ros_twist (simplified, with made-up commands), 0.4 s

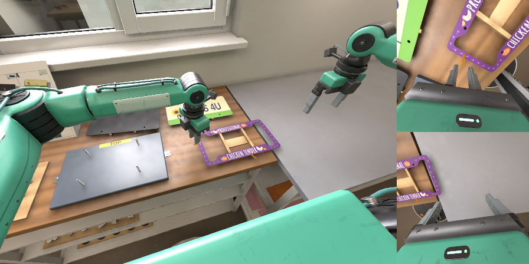R 429 -551 174, 0 0 -100, 0 -100 0, 110. L 501 -116 67, 0 0 -100, -94 -33 0, 24. Base. Head -16 48. Camera 130 -25 526, 64 -18 -75, -28 -96 0

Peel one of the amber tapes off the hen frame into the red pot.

right_twist: {linear: {x: 0.000, y: 0.000, z: 0.000}, angular: {x: 0.00, y: 0.00, z: 0.00}}
right_gripper: {position: 0.110}
left_twist: {linear: {x: 0.000, y: -0.001, z: -0.020}, angular: {x: 0.00, y: -0.01, z: -0.01}}
left_gripper: {position: 0.024}
cmd_vel: {linear: {x: 0.000, y: 0.000}, angular: {z: 0.000}}
head: {pan: 0.00, tilt: 0.00}
